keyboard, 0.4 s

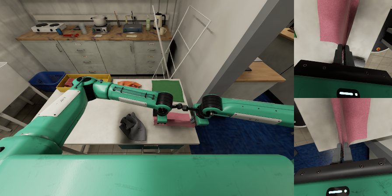R 277 558 260, 1 99 11, 2 -11 99, 5. L 77 558 272, 1 100 10, -2 10 -100, 6. Base. Head 0 52. Camera 1518, 0 79 62, 100 0 0

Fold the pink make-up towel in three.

R> f11 s4 i10 q1 x5 L> f10 s4 i10 q1 z2
